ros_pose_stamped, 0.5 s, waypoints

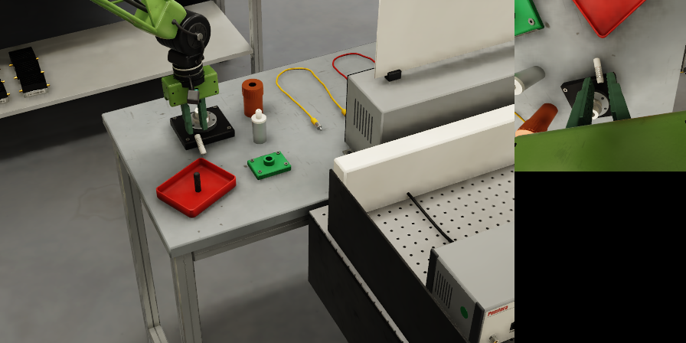R 889 68 54, -1 -12 -99, -99 14 -1, 23. Camera 222 -1301 1191, 39 66 -64, 84 -53 -3
pose: {position: {x: 0.8892, y: 0.0681, z: 0.0536}, orientation: {x: 0.654, y: -0.754, z: 0.041, w: 0.042}}
gripper: {position: 0.0227}

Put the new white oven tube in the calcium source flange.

pose: {position: {x: 0.8932, y: 0.0727, z: 0.0523}, orientation: {x: 0.651, y: -0.757, z: 0.037, w: 0.043}}
